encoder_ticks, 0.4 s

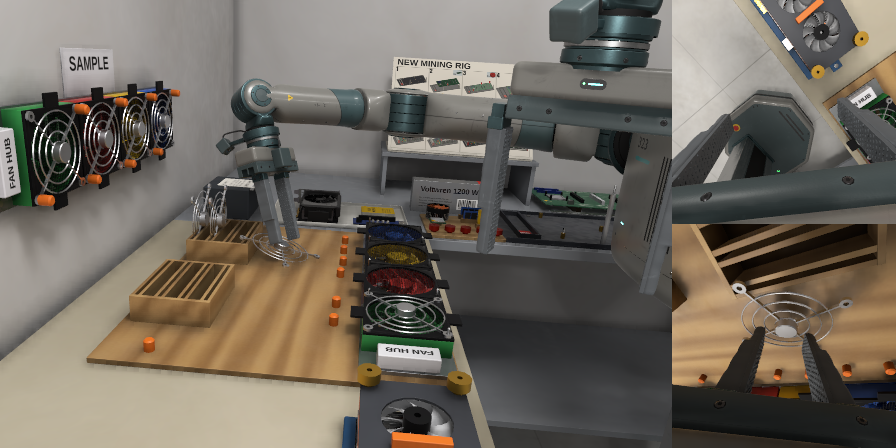R joints 89 25 -86 60 -69 98 -118, 695 -158 58, -30 27 -92, -44 -89 -12, 46. L joints 137 65 -105 134 -57 97 -51, 370 318 225, 0 0 -100, 87 -49 0, 128. Torso joints 547. Base. Camera 555 778 385, 4 -95 -30, -100 -7 6
3066,2334,1073,2727,1259,3163,703,46,3609,2793,851,3578,1399,3148,1465,128,547,0,0,2048

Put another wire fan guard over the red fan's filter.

3060,2327,1071,2712,1256,3164,692,0,3608,2793,851,3577,1399,3148,1465,128,547,0,0,2048
